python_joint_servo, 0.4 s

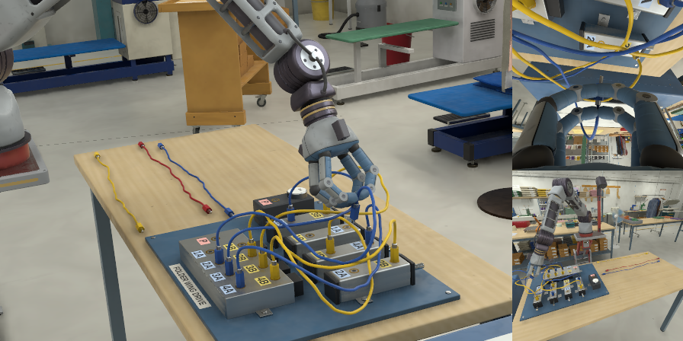R joints 34 52 88 -54 28 1, 722 -480 172, 9 -51 -85, 98 19 -2, 0, tips 18 -4 131, 18 4 131, -18 7 131, -18 -7 131. Torso joints 567. Base. Camera 151 -1615 661, 32 89 -31, 93 -36 -7
arm.servo_j([0.591, 0.905, 1.537, -0.938, 0.487, 0.009])
arm.gripper.move(0.000)
arm.move_thumb(0.018, -0.004, 0.131)
arm.move_index(0.018, 0.004, 0.131)
arm.move_middle(-0.018, 0.007, 0.131)
arm.move_ring(-0.018, -0.007, 0.131)
torso.move(0.567)
base.move(0.000, 0.000, 0.000)

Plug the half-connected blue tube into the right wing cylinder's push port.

arm.servo_j([0.518, 1.001, 1.636, -1.623, 0.554, 0.772])
arm.move_thumb(0.018, 0.019, 0.108)
arm.move_index(0.018, -0.031, 0.094)
arm.move_middle(-0.018, -0.027, 0.095)
arm.move_ring(-0.018, 0.027, 0.095)
